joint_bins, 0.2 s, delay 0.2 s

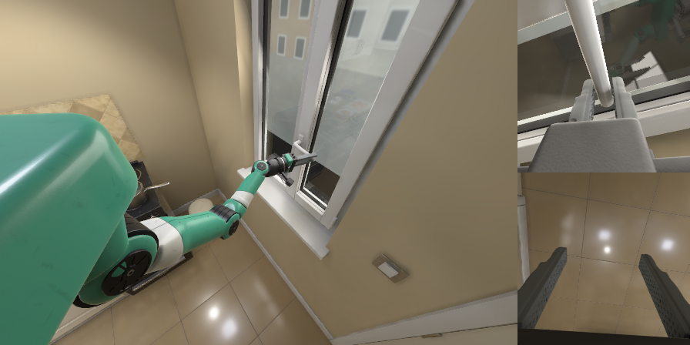R joints 11 35 20 0 -55 -137, 373 -268 981, 1 0 -100, -80 -60 0, 80. L joints 56 37 67 71 -41 10, 478 646 1406, 95 31 -4, 10 -20 97, 18. Torso joints 618. Base. Head 86 43. Camera 206 83 1860, 5 73 -68, 100 -7 0

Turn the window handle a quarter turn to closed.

128 128 128 128 128 128 255 129 129 121 127 130 99 1 128 128 128 128 128 128
